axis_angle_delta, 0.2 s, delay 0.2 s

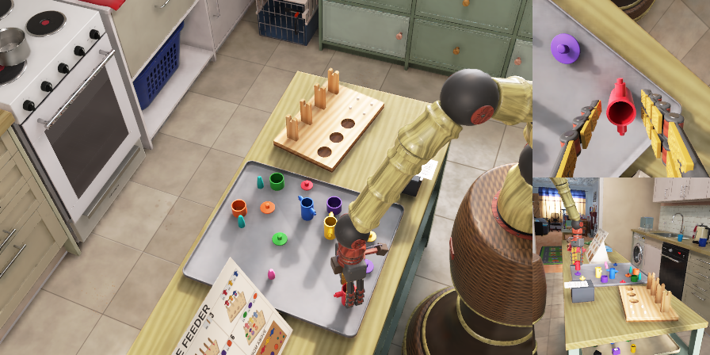R 497 174 66, 0 0 -100, -33 94 0, 58. Base. Camera 557 1012 1580, 9 -63 -77, -100 -6 -7

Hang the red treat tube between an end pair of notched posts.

position: 0.0 0.0 0.0; rotation: -0.12 0.11 0.99 0.5; gripper: 3.2
base: 0.0 0.0 0.0
